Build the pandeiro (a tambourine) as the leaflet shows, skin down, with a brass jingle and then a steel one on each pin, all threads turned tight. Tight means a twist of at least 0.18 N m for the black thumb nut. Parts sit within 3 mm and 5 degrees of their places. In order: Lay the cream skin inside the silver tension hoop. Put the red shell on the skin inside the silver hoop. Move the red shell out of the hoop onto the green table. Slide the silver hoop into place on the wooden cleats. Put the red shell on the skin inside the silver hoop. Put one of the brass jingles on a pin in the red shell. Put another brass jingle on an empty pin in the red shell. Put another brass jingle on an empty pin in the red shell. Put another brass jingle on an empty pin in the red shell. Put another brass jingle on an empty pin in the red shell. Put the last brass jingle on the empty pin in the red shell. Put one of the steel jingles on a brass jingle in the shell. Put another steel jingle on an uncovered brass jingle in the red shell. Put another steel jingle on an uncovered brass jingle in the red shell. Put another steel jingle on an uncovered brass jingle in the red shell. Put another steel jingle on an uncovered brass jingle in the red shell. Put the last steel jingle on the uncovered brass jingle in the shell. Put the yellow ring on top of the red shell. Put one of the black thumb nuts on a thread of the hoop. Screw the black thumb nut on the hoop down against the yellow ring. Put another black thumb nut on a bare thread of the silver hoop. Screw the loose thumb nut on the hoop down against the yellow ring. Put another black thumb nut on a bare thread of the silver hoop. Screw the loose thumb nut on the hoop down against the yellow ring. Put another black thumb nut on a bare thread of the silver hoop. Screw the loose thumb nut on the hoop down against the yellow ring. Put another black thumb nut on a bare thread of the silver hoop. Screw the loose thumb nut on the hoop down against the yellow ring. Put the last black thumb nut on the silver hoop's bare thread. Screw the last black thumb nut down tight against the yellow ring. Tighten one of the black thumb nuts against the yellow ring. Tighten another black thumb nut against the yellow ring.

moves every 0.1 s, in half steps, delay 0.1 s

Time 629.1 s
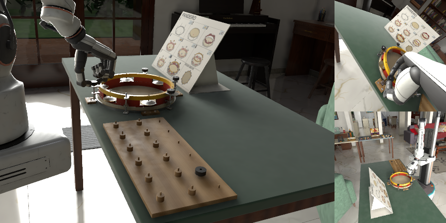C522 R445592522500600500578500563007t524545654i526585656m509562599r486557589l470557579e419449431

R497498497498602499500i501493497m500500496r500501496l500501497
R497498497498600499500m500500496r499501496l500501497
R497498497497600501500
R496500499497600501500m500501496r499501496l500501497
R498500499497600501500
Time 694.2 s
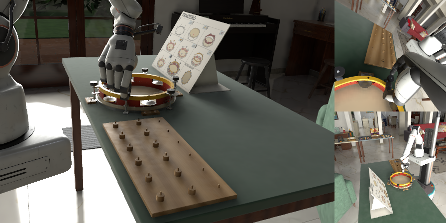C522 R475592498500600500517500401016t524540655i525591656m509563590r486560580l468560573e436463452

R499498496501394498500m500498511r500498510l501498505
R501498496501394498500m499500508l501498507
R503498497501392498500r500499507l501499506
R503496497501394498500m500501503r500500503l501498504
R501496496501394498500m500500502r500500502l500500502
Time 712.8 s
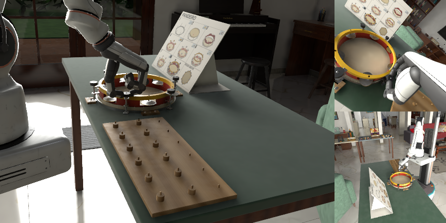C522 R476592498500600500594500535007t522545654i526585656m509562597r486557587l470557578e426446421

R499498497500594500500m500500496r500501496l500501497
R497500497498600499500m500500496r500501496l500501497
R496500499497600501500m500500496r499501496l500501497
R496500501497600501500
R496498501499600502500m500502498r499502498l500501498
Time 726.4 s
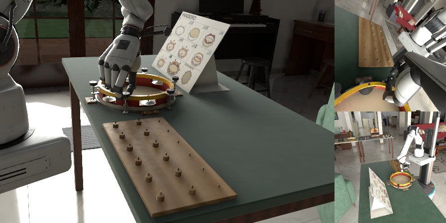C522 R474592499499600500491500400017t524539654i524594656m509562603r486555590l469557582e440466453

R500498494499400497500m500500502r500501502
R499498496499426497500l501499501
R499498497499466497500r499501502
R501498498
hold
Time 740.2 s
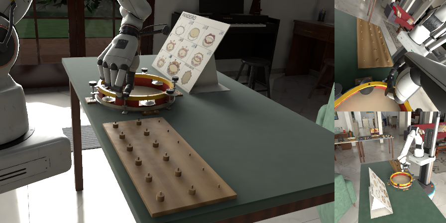C522 R474592499502600499458499409005t521549654i525588656m509561591r486559582l469559574e446469455

R495498503501528503500t507515493m500502498r499502498
R498498499500494500500
hold
hold
R498498499
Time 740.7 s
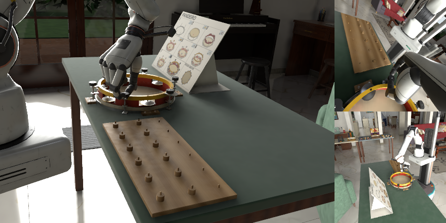C522 R474592499501600499453499412006t520549653i525588656m509563589r485560580l469559573e447470454

hold
R499498497500500500500
Rt509516493i503485493m500501499r500501499
hold
hold
Rt507514494i502487494
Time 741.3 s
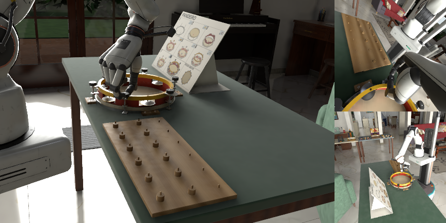C522 R474592499501600498453499412006t522549653i526588656m509564589r486561580l469559572e447470454

Rt502506498i500494498
R501496498501502498500t499500500i499500500
Rt500499500i500501500
Rt501498500i500501500
Rt501498500i500502500
Rt501495500i500504500m500499501r500499501l500500501
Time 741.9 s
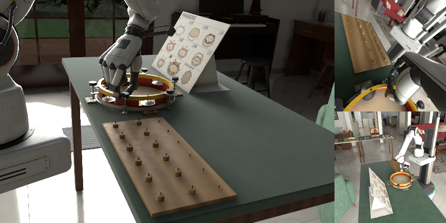C522 R475591499502600499453500412010t521546654i525591656m509564589r486561580l469559572e447469454

Rt501494500i499505499m500499507r501499502l499499502
Rt502495501i499504500m500497510r501497509l500497507
Ri499500500m500498511r500498506l500498505
Rt502499501m500500508l502498507
Rm499500506r499500503l501499506
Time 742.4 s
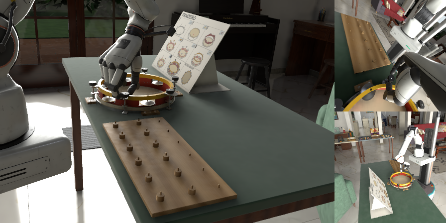C522 R474591499502600498453499412017t523540655i524594656m509561601r486558587l469556579e447469454

R499496497m499500504l502498504
R503482499r500500503l500500503
R506466500500498500500r500500503
R519458506500474500500r500500503l500500501
R532460510500444500500r500500503
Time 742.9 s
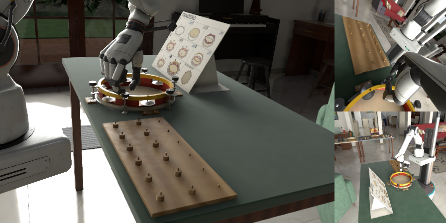C522 R477585500502600499460500408017t524540655i524594656m508561605r486558592l469555584e445468453

R538470514500426500500l501500500
R540482512500418500500m500501501
R536492511498416499500
R536494511499414497500
R534496513501414498500r500499500
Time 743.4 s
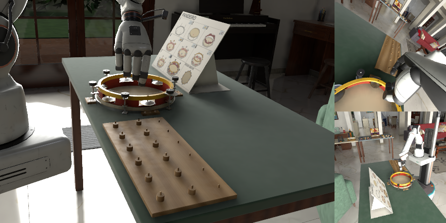C522 R487581504500600500534500406017t524540655i524594656m508562605r486558593l470555585e439463450

R532498510501414498500
R532498510501416498500
R532498510501416498500
R532498510501416498500
R534498511503414499500
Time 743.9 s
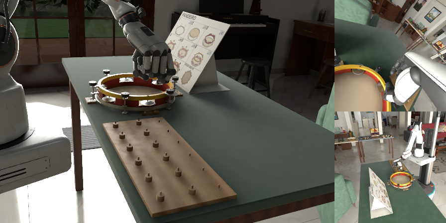C522 R496581507499600499591500459017t524540655i524594656m508562605r486557594l470555585e435454439

R536498511503414499500
R538500512503416499500
R542506513503418499500
R546510514503424499500
R536518511503452499500
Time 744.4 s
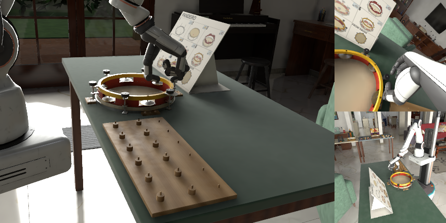C522 R507583512499600498593502536017t524540655i524594656m508562605r486557594l470555585e438450429

R524522505504482499500
R511516504
R504504501
hold
hold
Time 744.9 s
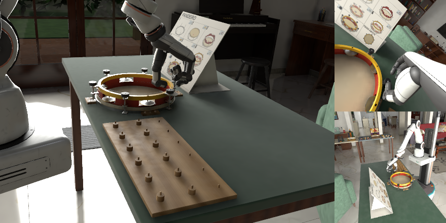C522 R511586513499600500590501543017t524540655i524594656m508562605r486557594l470555585e441452430

hold
hold
R499498497
hold
R498498499
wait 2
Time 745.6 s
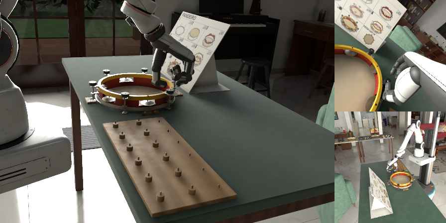C522 R511586513499600500590501543017t524540655i524594656m508562605r486557594l470555585e441452430

R499506496
R497512495499500497500
R495518494
R495520494
R497518495500498500500
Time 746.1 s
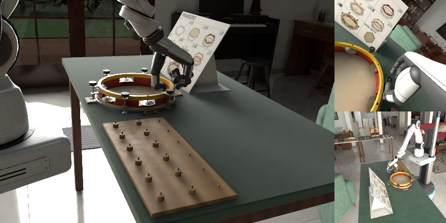C522 R510590513500600499590500543017t524540655i524594656m508562605r486557594l470555585e442453432

R499512497
hold
hold
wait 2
Rt500502500i500498501
Rt500505500i500495501
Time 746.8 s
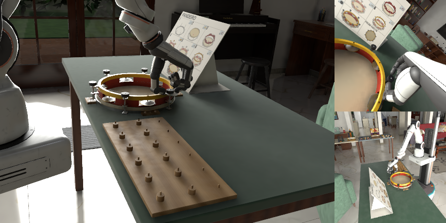C522 R510592512500600499590500544017t524540655i524594656m508562605r486557594l470555585e442453433

hold
Ri501494500
Rt500497499i501494499
Ri501494499
Rt500501499i500496498
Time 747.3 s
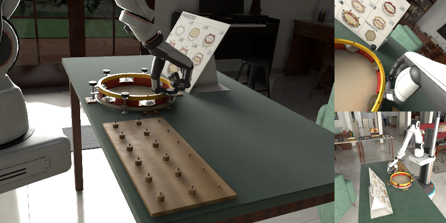C522 R510592513500600499590500544012t524542654i525588657m509562605r486557594l470555585e442453433

Rt501509497i501491495m500500496r500501497l500501497
Rt502515495i503486493m500500495r500500496l501500496
Rt502516493i503484491r500500496l501501496
R499498497501508498500t502515494m500500495r500500496l501501496
R499498497501540498500t502516494i503483492m500500496r500500496
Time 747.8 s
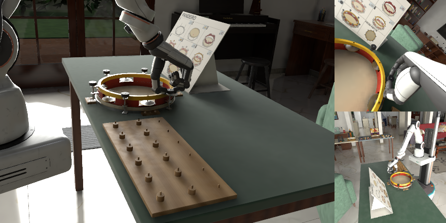C522 R510592513500600499591500542007t525545653i525586656m509562600r486557589l470557580e442454433

R499496496500576500500m500500496r500501496l500501497
R499496497500594500500m500500496r500501496l500501497
R497498497500598500500
R495498496498602499500m501500496r499501496l500501497
R494498498497604501500m501500496l500501497
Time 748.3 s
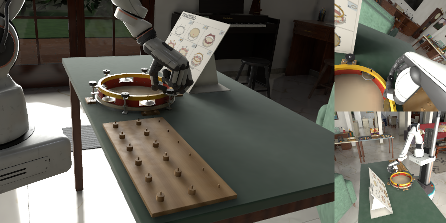C522 R510592512501600500591499459007t524545654i527585657m509562593r486558583l470558575e442463448

R496498499497604501500
R496498499499606502500t502516493m500501497r500502498l500501498
R496498501499604502500
R496498501499604502500
R496498501501604503500i502483491m500501500r500502499
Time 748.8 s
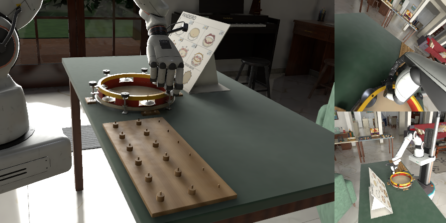C522 R509592513501600499514499401007t524545654i527585657m509563589r486560580l469560572e454483463

R497500501501604503500
R497498501501604503500
R498498499501604503500
R500498500501600503500
R503498499504596501500
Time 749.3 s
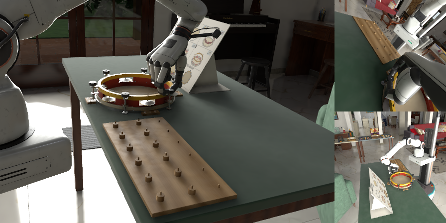C522 R509592514500600498425499434007t522546654i527584656m510564589r486561579l469560572e469499462

R501498498504574501500
R501496498504536501500t506516493
hold
hold
hold
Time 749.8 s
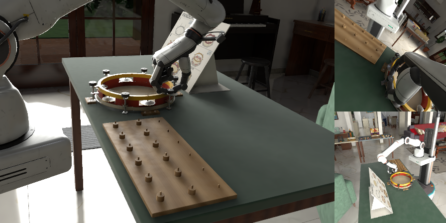C522 R509592514499600499407499463007t521546654i527584656m510564589r486561579l469560572e473496458

R499498497500496500500t504508497i501492497
R499498497500494500500t499500500i500499500
R499498497500492500500t500499500i500501500
R501498496500486500500t500499500i500502500
R501500498501474498500t501498499i500502499
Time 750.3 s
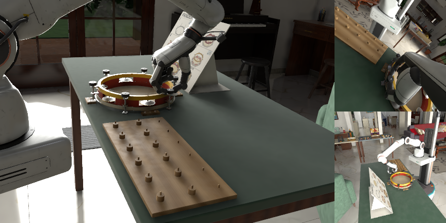C522 R509592514499600500411499455010t520543654i527586657m510564589r486561579l469560572e472497459

R499500497501458498500t501498500i500502499
R497498495500434500500t500496500i500503500
R497498495498414499500t500499500i500502500
R497498497498404499500
R497498495499404497500t502501500i499502500m500498507r500497504l501498505
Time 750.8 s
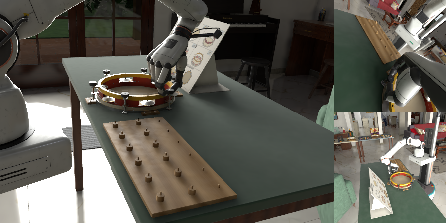C522 R509592513499600501457500410015t521541654i527589656m510564589r486561579l469560572e464494464

R500498494499404497500i498502500m500499508r500496506l500498504
R499496496497404497500t502500501m499500508r500497510l501497508
R499496496497402497500t502500501m499500509l500499505
R499496496499402497500r500500504l500500504
R501496496501404498500m500500503r500500503l500500502
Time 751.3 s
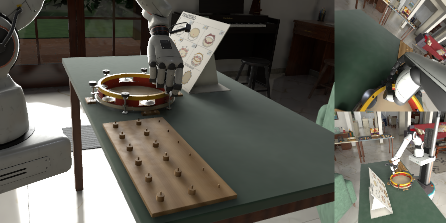C522 R509592513499600499546500411014t524541655i525592656m509562602r486558590l469557581e449476459

R499498496501410498500m500500503r500500503l501500502
R497498497501446498500l501500502
R499496497501482498500r500500502l501500502
R501498498l500499502
hold
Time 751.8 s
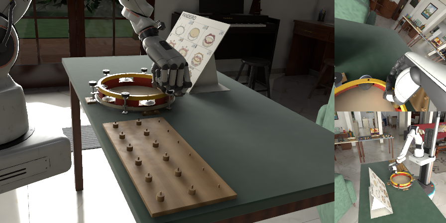C522 R509592513500600499579500439014t524541655i525592656m509562605r486557593l469556584e444467453

Rt500503500i500498501l500499501
Rt500505500i500495501
Ri500495500l501500500
Rt500499500i501494500
Rt501501499i501496498
Rt501508496i502490495m500500497r500500497l500501497
R499498497t502516493i503485492m500500495r500500496l501500496
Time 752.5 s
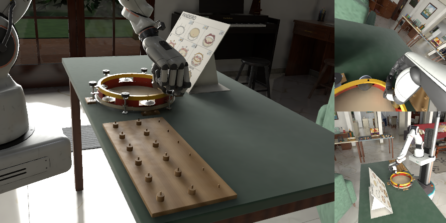C522 R509592512500600499579499439009t525544654i525587657m509562605r486557593l470556584e444467453

Rt502517492i503484491r500500496l501501496
R501496498500506500500t502518493i503483492m500500495r500500496l501501496
R501496498500538500500m500500496r500500496
R500496500500574500500m500500496r500500496l500501497
R500496500500590500500m500500496r499501496l500501497
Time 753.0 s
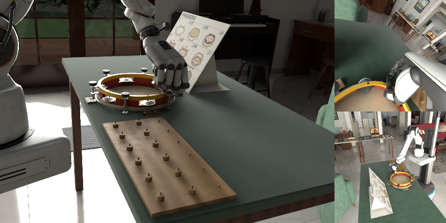C522 R509592512500600499558499419006t523546654i526585656m509562597r486557586l470557578e447473457

R500496500499592502500m500500496r499501496l500501497
R498498499501590503500m500500496r500501496l500501497
R500498500502592501500t507517492m500500496r500501497l500501497
R500498500501594503500
R500498500501594503500t509517492m500502498r499502498l500501498
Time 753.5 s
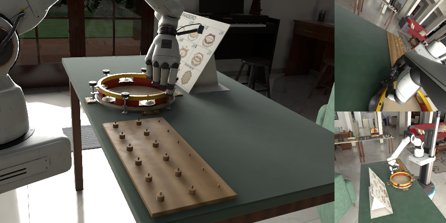C522 R509592513501600499475499403005t519546654i527584656m509562591r486559581l469559573e460492465

R500498500501592503500
R500498500501594503500
R500498500502592501500
R500496500504586501500t512517493i501486493m500500499r500501499
R505496497504556501500
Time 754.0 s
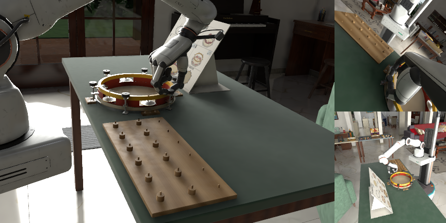C522 R508592514500600498411499454005t519547654i526583655m509564590r486560580l469560572e471497460

hold
hold
R505498491502502501500
Rt511517492i502489495
Rt509513494i502491496
